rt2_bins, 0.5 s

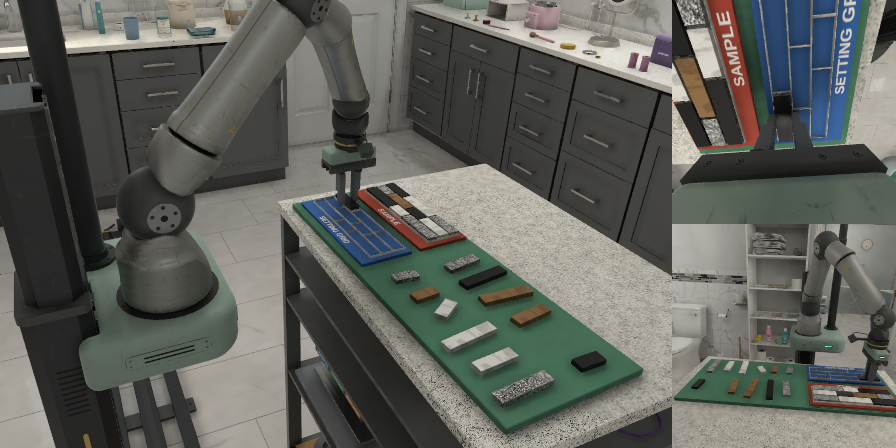R 479 220 41, 0 0 -100, -100 -4 0, 22. Base. Camera -64 -863 643, 38 79 -49, 91 -42 2

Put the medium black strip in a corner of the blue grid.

0 127 128 128 128 126 128 167 128 128 128
